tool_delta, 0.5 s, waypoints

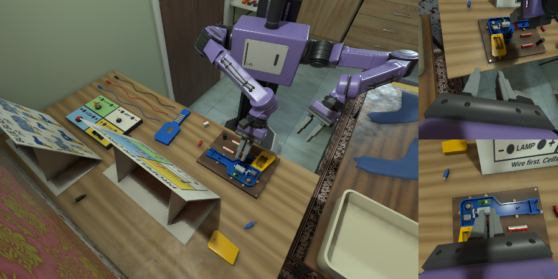R 121 627 434, -31 83 -47, -85 -1 53, 11. L 354 584 501, -54 77 -34, -54 -1 84, 36. Base. Camera 707, 1 78 63, 100 -1 0

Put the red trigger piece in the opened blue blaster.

R496473514497502506497 L500501500 B500500500
